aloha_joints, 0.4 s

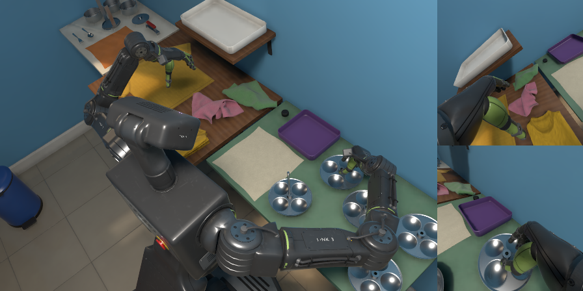R joints 67 40 -85 69 113 -37 -7, 574 -139 53, -22 45 -86, 90 44 0, 24, tips 15 19 124, 15 74 125, 6 44 75, -10 40 66, -22 39 59. L joints 9 72 30 120 77 -99 20, 377 430 318, 0 0 -100, -100 0 0, 96, tips 15 12 123, 21 -106 124, 4 -106 125, -13 -107 122, -28 -104 102. Torso joints 441. Base. Camera -121 -529 1182, 33 55 -77, 72 -67 -18
[0.162, 1.251, 0.529, 2.088, 1.335, -1.728, 0.343, 1.00, 0.015, 0.012, 0.123, 0.021, -0.106, 0.124, 0.004, -0.106, 0.125, -0.013, -0.107, 0.122, -0.028, -0.104, 0.102, 1.166, 0.702, -1.490, 1.208, 1.971, -0.653, -0.125, 0.25, 0.015, 0.019, 0.124, 0.015, 0.074, 0.125, 0.006, 0.044, 0.075, -0.010, 0.040, 0.066, -0.022, 0.039, 0.059, 0.441, 0.000, 0.000, 0.000]

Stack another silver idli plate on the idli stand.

[0.162, 1.251, 0.528, 2.088, 1.335, -1.728, 0.343, 1.00, 0.015, 0.012, 0.123, 0.021, -0.106, 0.124, 0.004, -0.106, 0.125, -0.013, -0.107, 0.122, -0.028, -0.104, 0.102, 1.160, 0.699, -1.488, 1.202, 1.970, -0.649, -0.130, 0.25, 0.015, 0.020, 0.124, 0.015, 0.074, 0.125, 0.006, 0.044, 0.075, -0.010, 0.040, 0.065, -0.021, 0.039, 0.060, 0.441, 0.000, 0.000, 0.000]
